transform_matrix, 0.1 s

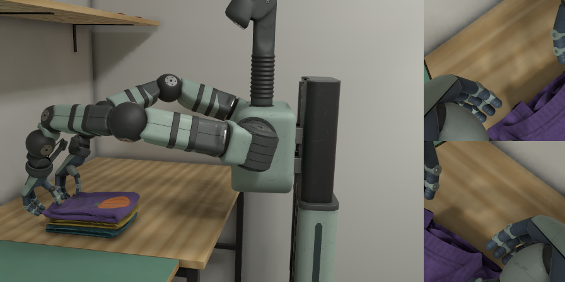R 606 30 67, -33 35 -88, 92 -10 -38, 37, tips 13 15 105, 18 65 106, 3 65 105, -11 65 102. L 621 143 69, -39 -27 -88, -92 10 38, 42, tips 12 -12 104, 18 -67 105, 4 -67 105, -10 -67 102. Base. Camera 81 1280 497, 9 -98 -20, -100 -9 2
right matrix: 0.216 0.920 -0.327 0.606 0.933 -0.095 0.347 0.030 0.288 -0.380 -0.879 0.067; gripper: 0.037; thumb: 0.013 0.015 0.105; index: 0.018 0.065 0.106; middle: 0.003 0.065 0.105; ring: -0.011 0.065 0.102
left matrix: 0.017 -0.920 -0.392 0.621 -0.956 0.099 -0.275 0.143 0.292 0.380 -0.878 0.069; gripper: 0.042; thumb: 0.012 -0.012 0.104; index: 0.018 -0.067 0.105; middle: 0.004 -0.067 0.105; ring: -0.010 -0.067 0.102
base: 0.000 0.000 0.000

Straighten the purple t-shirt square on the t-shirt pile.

right matrix: 0.207 0.931 -0.302 0.610 0.934 -0.096 0.345 0.030 0.292 -0.353 -0.889 0.067; gripper: 0.052; thumb: 0.013 0.006 0.105; index: 0.018 0.073 0.106; middle: 0.003 0.073 0.105; ring: -0.011 0.073 0.102
left matrix: 0.008 -0.931 -0.365 0.624 -0.956 0.100 -0.277 0.143 0.294 0.351 -0.889 0.069; gripper: 0.054; thumb: 0.012 -0.006 0.104; index: 0.018 -0.072 0.105; middle: 0.003 -0.073 0.105; ring: -0.010 -0.073 0.102
